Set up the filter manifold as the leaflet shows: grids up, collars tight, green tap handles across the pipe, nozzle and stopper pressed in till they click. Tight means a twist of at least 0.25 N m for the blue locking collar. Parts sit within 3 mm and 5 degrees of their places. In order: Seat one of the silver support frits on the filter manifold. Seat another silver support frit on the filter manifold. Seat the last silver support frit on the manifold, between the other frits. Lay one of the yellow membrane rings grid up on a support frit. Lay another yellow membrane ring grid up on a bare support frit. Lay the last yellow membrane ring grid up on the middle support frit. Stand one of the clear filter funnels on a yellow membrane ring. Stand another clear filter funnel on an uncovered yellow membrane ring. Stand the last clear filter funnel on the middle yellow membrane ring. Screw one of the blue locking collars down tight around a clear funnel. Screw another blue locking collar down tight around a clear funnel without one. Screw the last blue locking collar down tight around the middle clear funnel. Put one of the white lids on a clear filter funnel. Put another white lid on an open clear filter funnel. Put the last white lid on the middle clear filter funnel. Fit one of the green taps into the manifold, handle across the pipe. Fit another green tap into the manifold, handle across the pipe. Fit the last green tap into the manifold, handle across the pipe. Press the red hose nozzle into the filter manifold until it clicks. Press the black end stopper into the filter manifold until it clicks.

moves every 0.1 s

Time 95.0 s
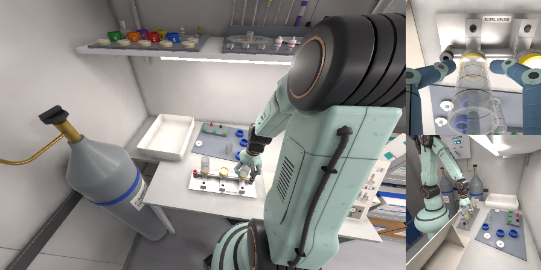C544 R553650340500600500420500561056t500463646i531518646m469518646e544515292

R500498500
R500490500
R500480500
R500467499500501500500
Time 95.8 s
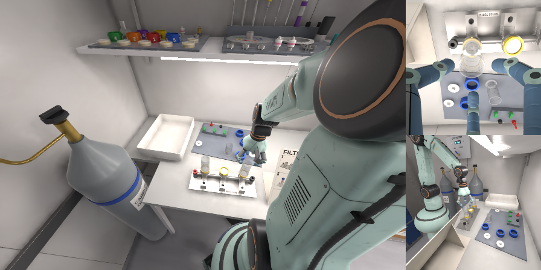C544 R552627342500600501424500565059t500463646i532518647m468518647e541511275

R494494532499505500500
R492511542499506500500
R490522548500506500500
R489529551501506500500
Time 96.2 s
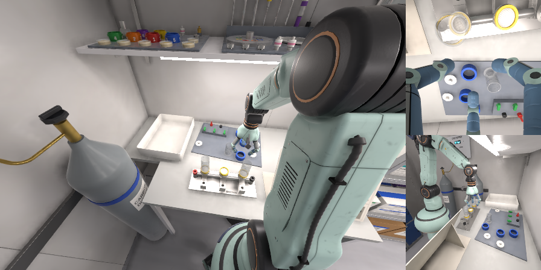C544 R549629359501600499430501571059t500463646i532518647m468518647e542515291

R490531550501505500500
R491530547501505501500
R491529544501505501500
R492526536501504500500
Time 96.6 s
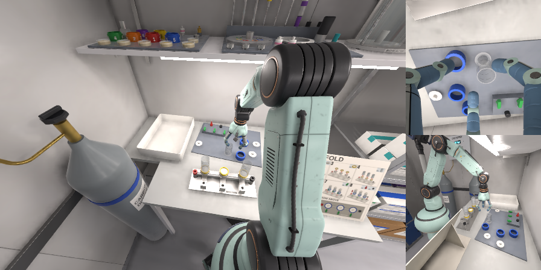C544 R545642380500600499436501577059t500463646i532518647m468518647e541526313

R494522528501503500500
R497518519
R498514511
R499508505
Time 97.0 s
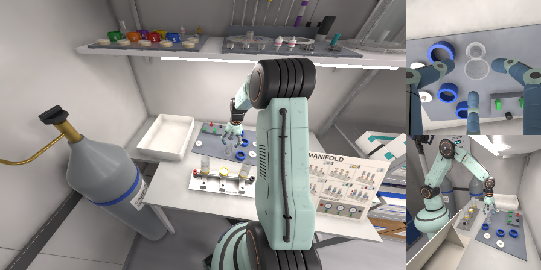C544 R543650389500600499438501578059t500463646i532518647m468518647e541533322

hold
hold
hold
R499507500500502500500
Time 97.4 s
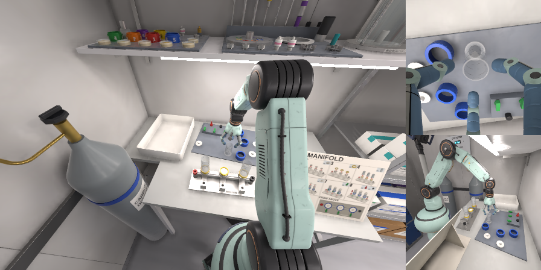C544 R543651389500600500438500578059t500463646i532518647m468518647e541534322

R498516501500503500500
R498526501501503500500
R499532501501503500500
R499531500500502500500
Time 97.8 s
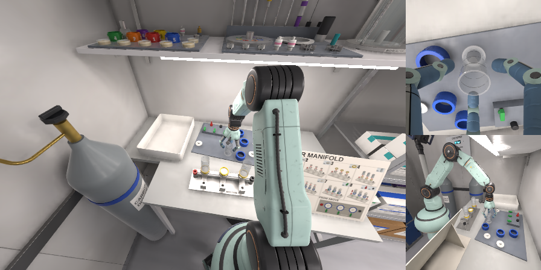C544 R542661389500600500442500581059t500463646i532518647m468518647e541538327

R500527500500501500500
R500520500
R500513500
R500507500
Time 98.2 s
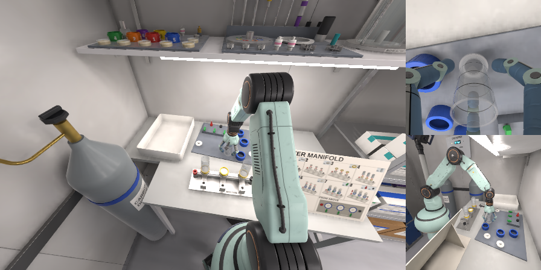C544 R542670390500600500442500582059t500463646i532518647m468518647e540543332

hold
hold
hold
Rt500511500i490495500m510495500
Rt500503499i495497499m505497499
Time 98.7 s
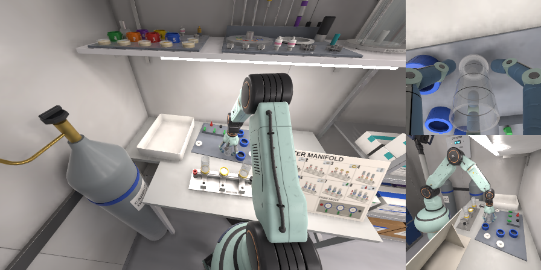C544 R542671390500600500442500582050t500467647i529517647m471517647e540544332

Rt500503500i497498500m503498500
Rt500504500i496497500m504498500
Rt500504501
Rt500504500m504498500
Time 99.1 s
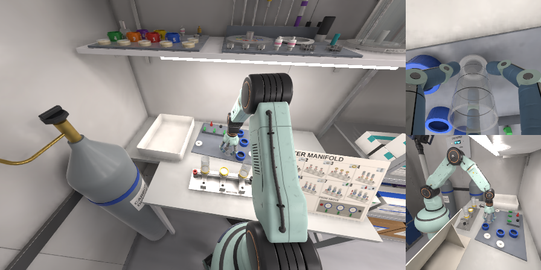C544 R542671390500600500442500582041t500471647i525514647m475514647e540544332

Ri497498499m503498499
Rt500507497i490494496m510494496
Rt500513495i483490492m517490492
Rt500514494i481490491m518490491
R499496498
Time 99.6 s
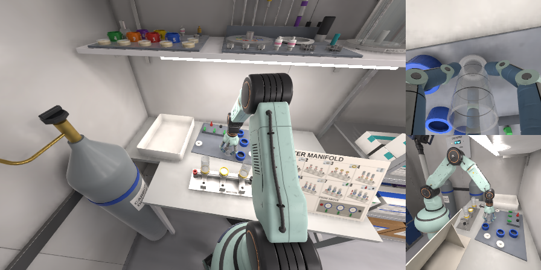C544 R542671390500600500442500582037t500473646i523512646m477513646e540544332

R498489494t500513495m517491492
R496481486500498500500
R493475475500495500500
R490469466500494500500
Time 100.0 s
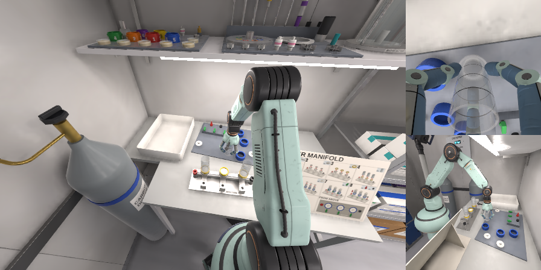C544 R540663383500600501439500580037t500473646i523513646m477513646e539536325

R487466460499493500500
R486465456499491500500
R486467455499491500500
R486469454499491500500
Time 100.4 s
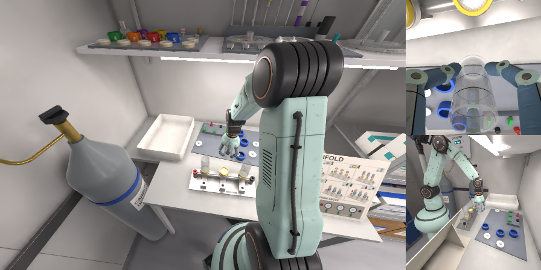C544 R535649365500600501430499572037t500473646i523513646m477513646e537522306

R487474455499492500500
R488483459499492500500
R489494466499493500500
R492504475499495500500
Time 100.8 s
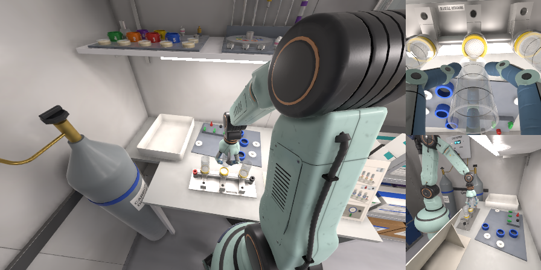C544 R529641347500600501422499563037t500473646i523513646m477513646e536514289

R496511488499497500500
R499511496
hold
hold
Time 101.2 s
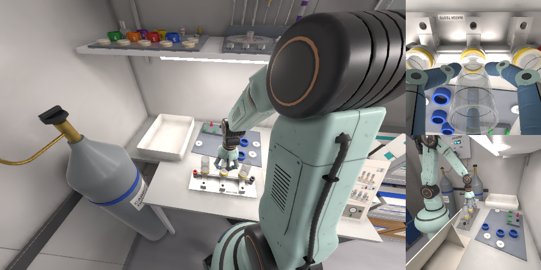C544 R528645344500600500421500561037t500473646i523513646m477513646e536515290

R500500499
hold
R500503499
R499508498
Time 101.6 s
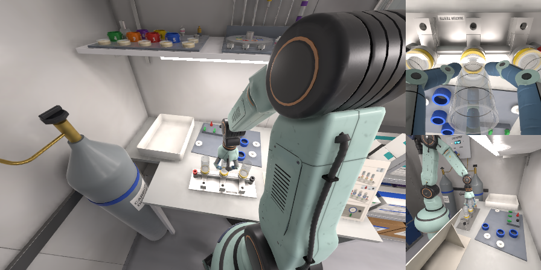C544 R528645344500600500421500561037t500473646i523513646m477513646e536515290

R499510498
R500509499
R500506500
R500503500
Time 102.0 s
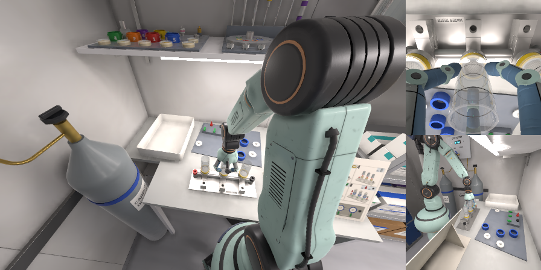C544 R528649343500600500421500561037t500473645i523513646m477513646e535516293

R500501500
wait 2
Rt500506498i491495497m509496497
Rt500501500i499500500m501500500
Rt500498500i502501500m498501500
Rt500496500i503502500m497502500
Rt500489500i510506500m491505500
Rt500483500i515509500m485509500
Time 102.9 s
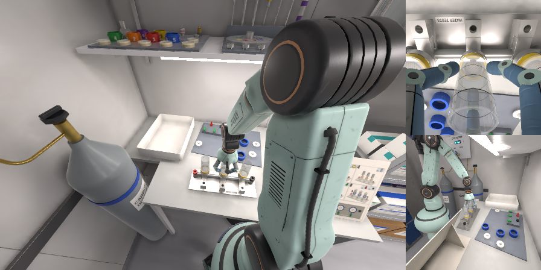C544 R528649343500600500421500561047t500468646i527515646m473515646e535516294

Rt500488500i512507500m488507500
Rt500494500m493504500
hold
Rt500499501
